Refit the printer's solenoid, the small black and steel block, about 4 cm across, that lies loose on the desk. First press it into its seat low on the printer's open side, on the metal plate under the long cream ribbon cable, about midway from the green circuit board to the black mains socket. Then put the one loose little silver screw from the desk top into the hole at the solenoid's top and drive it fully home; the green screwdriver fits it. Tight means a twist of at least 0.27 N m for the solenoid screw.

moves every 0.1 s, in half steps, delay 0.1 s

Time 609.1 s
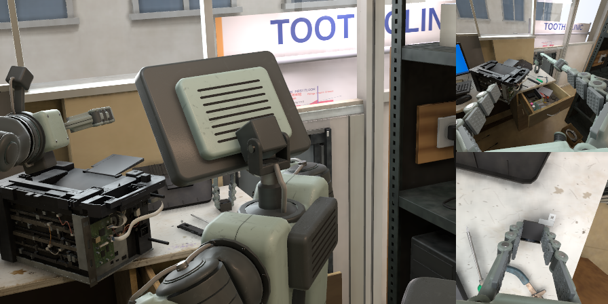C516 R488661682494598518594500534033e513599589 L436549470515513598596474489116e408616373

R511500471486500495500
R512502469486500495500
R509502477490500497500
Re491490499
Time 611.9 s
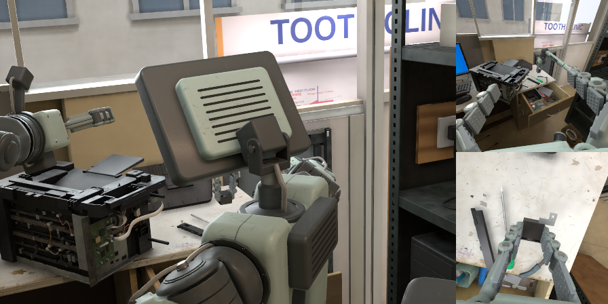C516 R489647660487597519592504540032e548617587 L436549470515513598596474488116e408616373

R493498455515494513500e541558468
R494500454517492514500e531566463
R491498444520490517500e532578452
R489498433523490519500
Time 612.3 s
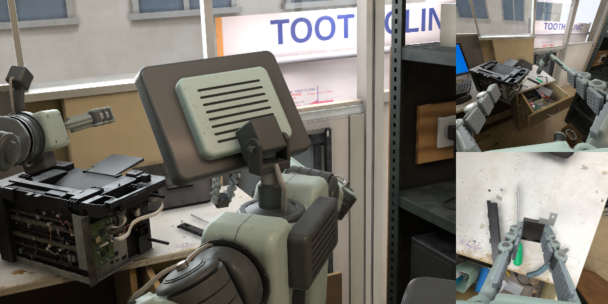C516 R487646650475592531588508546032e559629579 L436549470515513598596474488116e408616373

R490498429525490520500
R490496431526490521500
R490496431526488521500
R489496430526488521500
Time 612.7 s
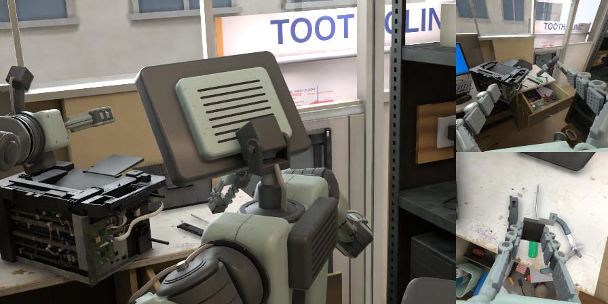C516 R485645634458578546583512555032e565647565 L436549470515513598596474488116e408616373

R489496430525488523500
R489496430525488520500
R484498429526488521500
R477500432526490521500
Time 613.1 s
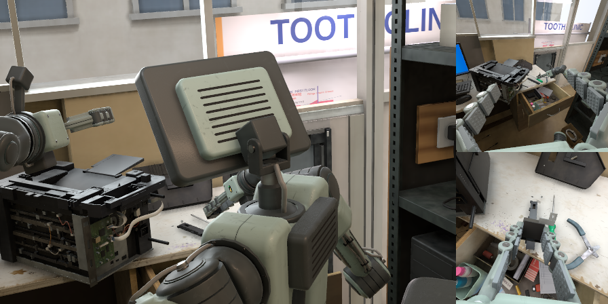C516 R483643619442559556576512564032e570662544 L436549470515513598596474489116e408616373

R467506432526490521500e488550380
R456510434526488521500e477544378
R446514439525488520500e479530389
R438518443523490519500e483518407
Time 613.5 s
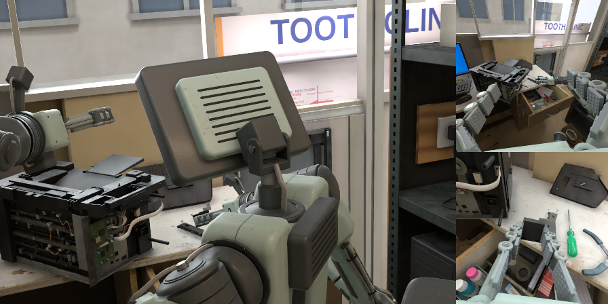C516 R476644603430536561568510572032e568673518 L436549470515513598596474489116e408616373

R433522449523490519500
R431524453522490518500e479508433
R432524454520490517500e465510433
R433524452521490515500e463508441
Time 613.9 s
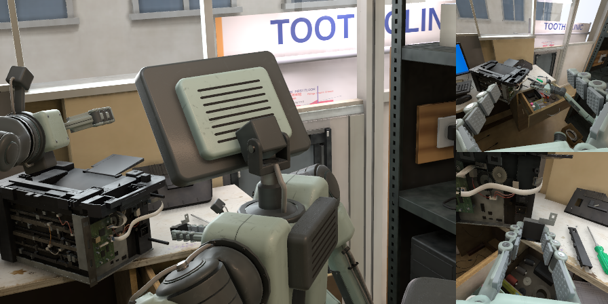C516 R462649592422514561562506578032e563676499 L436549470515513598596474489116e408616372

R431524453521490515500e480502463
R440522460517492514500e496500492
R469514478510496507500e506498505
R492504494e507500507
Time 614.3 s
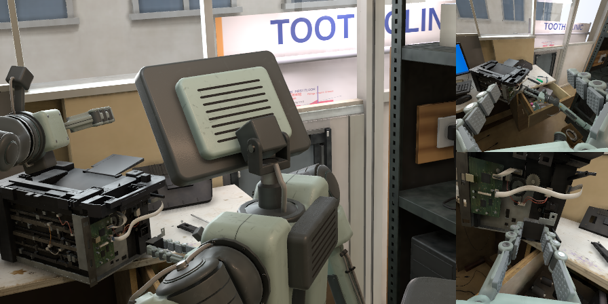C516 R448653583418497557557501582032e557677490 L436549470515513598596474489116e408616372

hold
R500500500
R492500504
R471502516499498502500
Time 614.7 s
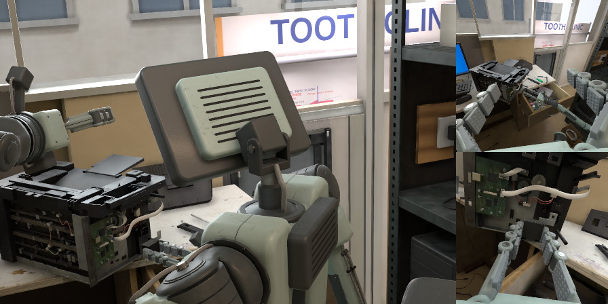C516 R446654581417494556556499583032e558677491 L436550470515513598596474489116e408616372

R456504527
R455504529498498499500
R460502525
R468500521
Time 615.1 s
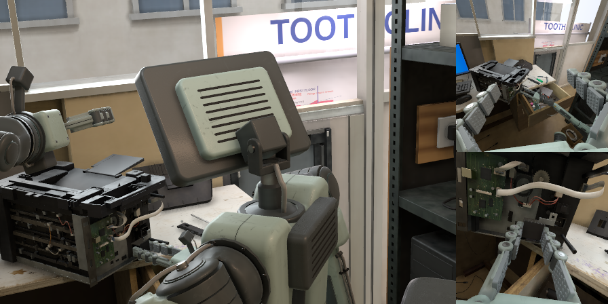C516 R439655585417494555555500583032e550680496 L436550470515513598596474489116e408616372

R476500517
R485500511
R490500507
R492500504
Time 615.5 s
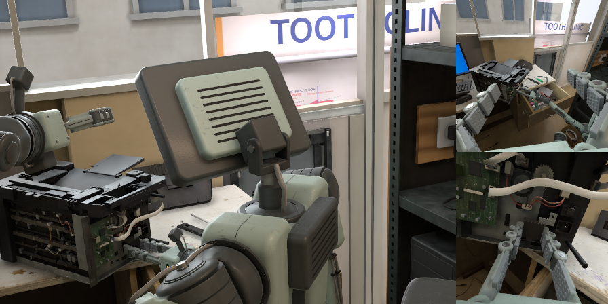C516 R432655589416495555555500584032e543681500 L436550470515513598596474489116e408616372

R492500504
R491500506
R492500504
hold
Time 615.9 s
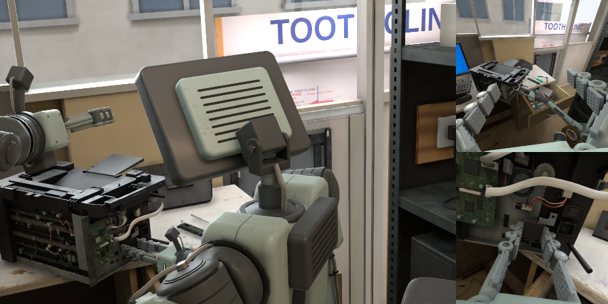C516 R430655591416495555555500584032e541682500 L436549470515513598596474489116e408616372

R494500505
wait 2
R496500502
R499500502500498500514
hold
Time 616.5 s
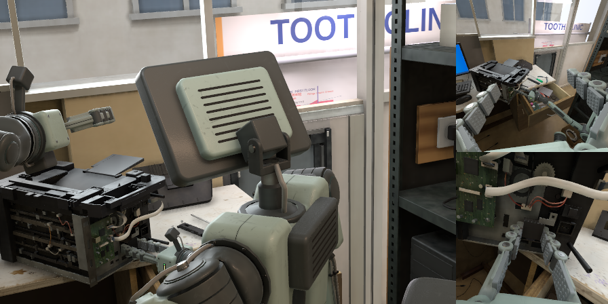C516 R431655591417495555555500584032e541682500 L436549470515513598596474489116e408616372

hold
hold
R498500499500500500500
hold
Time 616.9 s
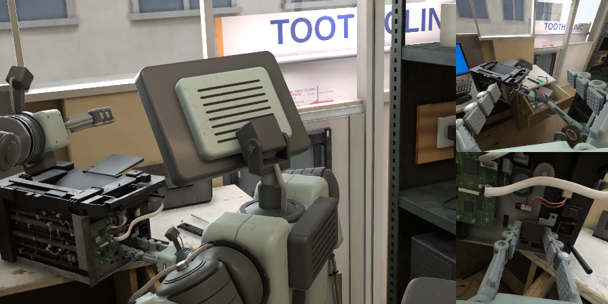C516 R430655591416495554554500584046e541682501 L436550470515513598596474489116e408616372

R504500498
R521500488
R539500474
R558498460
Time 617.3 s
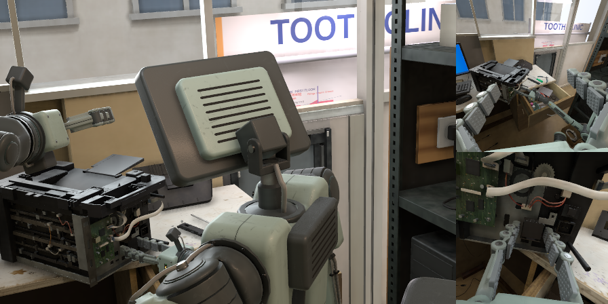C516 R432655589416495555555500584046e543681499 L436550470515513598596474489116e408616373

R573496457500500500497e586476466
R583492474494502495500e581474467
R584488496488502489495e553478471
R570488533483504483500e507498500
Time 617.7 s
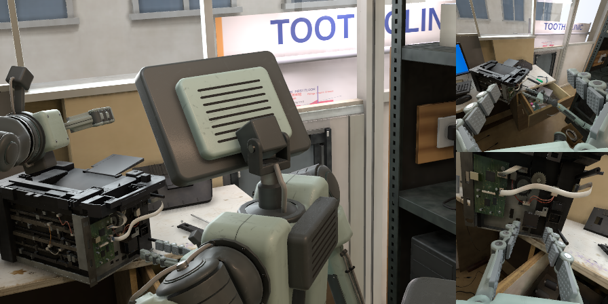C516 R448654582417497555555501583045e559677491 L436549470515513598596474489116e408616373

R555488564478506476496e475514541
R550488578475506472500e468518578
R550488581474508474497e479510601
R550488578476508475500e490500616
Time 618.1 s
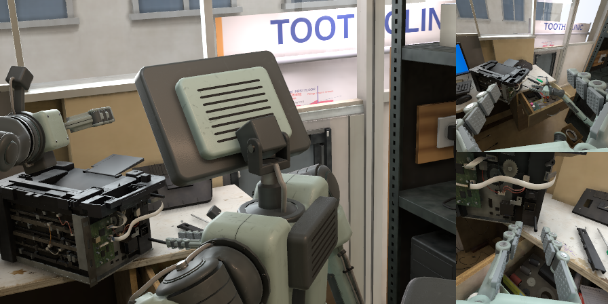C516 R461651593420520556558504581037e558678499 L436549470515513598596474489116e408616372

R548488577476508475497
R543490578474508474500
R533492578475508472500
R516496573477508474500
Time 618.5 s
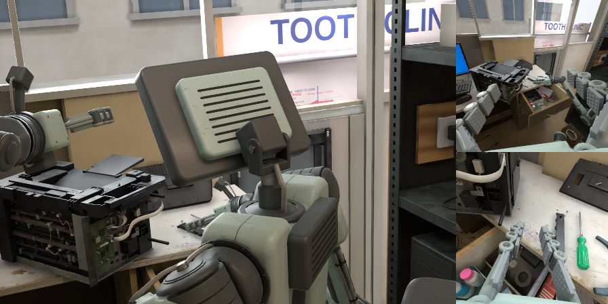C516 R472649610429546554564508577031e556675527 L436549470515513598596474489116e408616372

R501500570477508474500
R487504569477508474500
R477506570476506475500
R473508569476506475500
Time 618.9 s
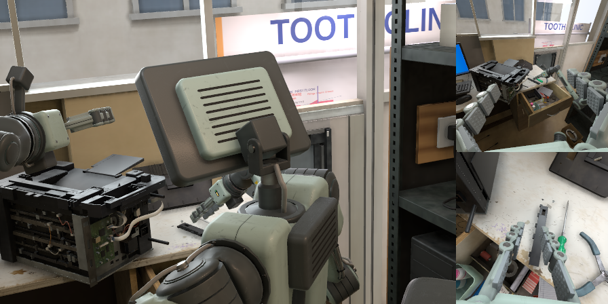C516 R473649627444568547569508572031e552664553 L436549470515513598596474489116e408616372

R472508566477506474500
R470508565477506474500e459408584
R472508566476506475500e455402576
R474508563476506478500e446408562
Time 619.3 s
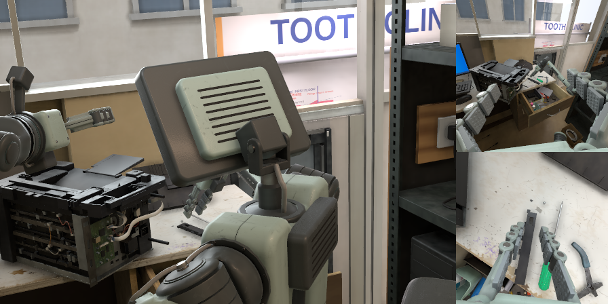C516 R466651642462586534574507567031e543645574 L436549470515513598596474489116e408615372

R477506560480506480500e431420544
R479506554484506481500
R474508546483504483500
R470510535483504483500
